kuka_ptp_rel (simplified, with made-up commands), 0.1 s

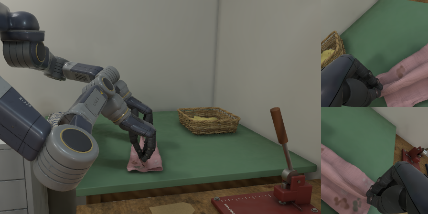R joints 7 57 -80 97 19 -87 74, 458 81 50, 4 8 -100, 99 14 5, 0, tips 15 41 125, 21 50 126, 3 46 125, -12 47 122, -28 49 109. L joints 84 74 -103 117 42 -55 50, 453 293 54, 6 -5 -100, -100 -7 -6, 0, tips 12 -43 124, 22 -50 125, 2 -49 125, -12 -47 122, -27 -49 109. Torso joints 525. Base. Camera 472 -776 385, 4 98 -21, 100 -4 2

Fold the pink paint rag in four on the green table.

R: PTP_REL {A1 0.21, A2 -0.65, A3 -0.77, A4 0.16, A5 -0.74, A6 0.27, A7 0.51}
R: GRIP(0.2)
L: PTP_REL {A1 0.49, A2 -0.33, A3 -1.23, A4 0.16, A5 -1.25, A6 0.63, A7 0.58}
L: GRIP(0.6)
